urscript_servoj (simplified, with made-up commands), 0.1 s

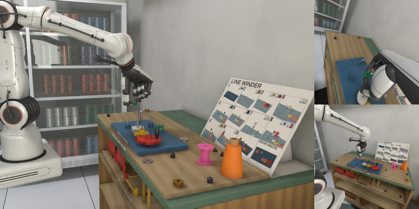R joints 34 -9 118 20 68 -98, 488 -131 139, 0 -1 -100, 88 48 0, 8, tips 25 46 154, 25 87 156, 9 64 89, -14 61 79, -31 60 72. Torso joints 290. Base. Camera -91 -1173 389, 55 81 -20, 83 -56 2
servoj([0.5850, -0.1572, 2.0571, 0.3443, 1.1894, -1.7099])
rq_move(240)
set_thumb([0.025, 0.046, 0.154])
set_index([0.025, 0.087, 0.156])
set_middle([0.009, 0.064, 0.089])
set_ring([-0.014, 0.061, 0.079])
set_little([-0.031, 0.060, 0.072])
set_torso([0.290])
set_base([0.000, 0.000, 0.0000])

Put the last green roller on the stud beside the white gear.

servoj([0.5509, -0.1854, 2.1580, 0.4009, 1.1079, -1.7073])
rq_move(255)
set_thumb([0.025, 0.051, 0.153])
set_index([0.026, 0.082, 0.154])
set_ring([-0.014, 0.061, 0.080])
set_little([-0.030, 0.059, 0.073])
